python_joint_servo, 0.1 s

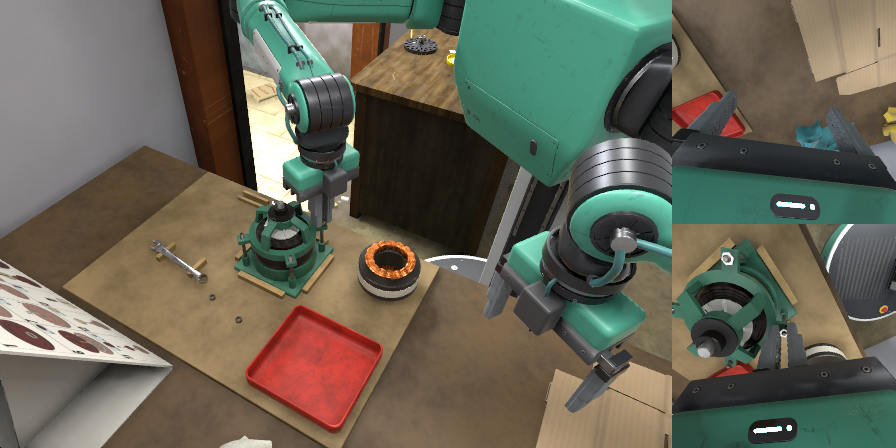R joints 94 20 -94 106 92 -87 -14, 504 -6 918, 0 -1 -100, -99 -16 0, 9. L joints 99 75 -83 124 101 -101 50, 442 369 1014, 0 0 -100, 0 100 0, 110. Torso joints 567. Base. Camera 754 502 1446, -35 -63 -69, -89 46 2
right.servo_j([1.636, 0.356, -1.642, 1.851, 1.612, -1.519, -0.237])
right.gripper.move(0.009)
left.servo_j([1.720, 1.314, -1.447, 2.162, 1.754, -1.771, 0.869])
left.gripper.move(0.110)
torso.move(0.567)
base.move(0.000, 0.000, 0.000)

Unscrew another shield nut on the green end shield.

right.servo_j([1.641, 0.355, -1.635, 1.850, 1.623, -1.517, -0.743])
right.gripper.move(0.006)
left.servo_j([1.727, 1.313, -1.442, 2.159, 1.762, -1.779, 0.869])
torso.move(0.563)
